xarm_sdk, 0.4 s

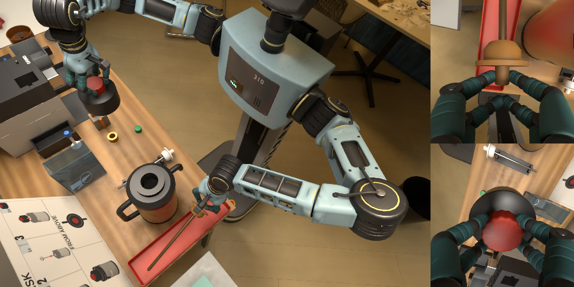R 475 -269 402, -1 -1 -100, 93 36 -1, 32, tips 19 -24 130, 19 24 130, -19 25 130, -19 -25 130. L 400 149 194, 12 -11 -99, 17 -98 13, 10, tips 19 13 130, 19 -14 130, -19 -4 128, -19 5 128. Base. Camera 587 303 976, -38 -32 -87, -74 66 8
right.set_servo_cartesian([475.2, -268.7, 402.1, -179.4, 0.2, 111.4])
right.set_gripper_position(241)
right.move_thumb(19.0, -23.8, 130.4)
right.move_index(18.6, 24.0, 130.5)
right.move_middle(-18.6, 24.7, 130.3)
right.move_ring(-18.6, -24.7, 130.4)
left.set_servo_cartesian([400.1, 149.1, 194.0, 172.6, -5.7, 10.4])
left.set_gripper_position(79)
left.move_thumb(19.0, 13.0, 129.6)
left.move_index(18.6, -13.6, 130.3)
left.move_middle(-18.6, -4.3, 127.5)
left.move_ring(-18.6, 5.2, 127.7)
base.move(0.0, 0.0, 0.0)

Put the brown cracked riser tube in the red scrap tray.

right.set_servo_cartesian([475.2, -268.3, 402.7, -179.4, 0.2, 111.4])
right.set_gripper_position(124)
right.move_thumb(17.4, 1.3, 120.5)
right.move_index(23.6, -16.0, 107.5)
right.move_middle(-13.6, -15.3, 107.3)
right.move_ring(-14.6, 16.4, 106.4)
left.set_servo_cartesian([395.6, 154.2, 115.7, 179.6, -13.3, 1.0])
left.set_gripper_position(0)
left.move_thumb(19.0, -12.1, 115.6)
left.move_index(18.6, 24.8, 102.8)
left.move_middle(-18.6, 25.2, 104.7)
left.move_ring(-18.6, -25.3, 104.6)
base.move(-0.1, 0.0, 0.0)
